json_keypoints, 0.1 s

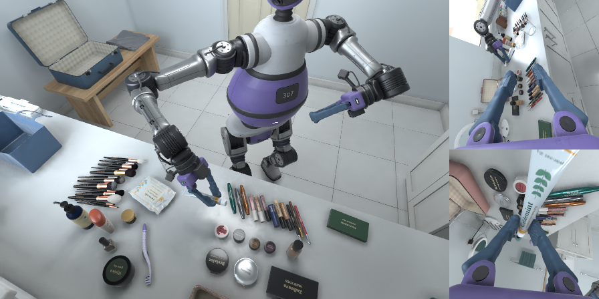R 530 -495 149, 53 30 -79, -62 78 -12, 17. L 465 -124 275, -23 -87 -44, -63 48 -61, 32. Camera 840 -570 771, -58 22 -78, 39 92 -3
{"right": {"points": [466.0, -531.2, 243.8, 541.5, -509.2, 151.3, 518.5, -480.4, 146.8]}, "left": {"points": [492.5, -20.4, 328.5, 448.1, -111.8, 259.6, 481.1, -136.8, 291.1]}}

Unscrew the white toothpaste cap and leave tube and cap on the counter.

{"right": {"points": [450.8, -495.2, 249.9, 522.4, -456.4, 161.2, 508.2, -442.7, 158.0]}, "left": {"points": [497.0, -44.9, 310.9, 457.1, -138.5, 242.2, 486.1, -162.7, 278.0]}}
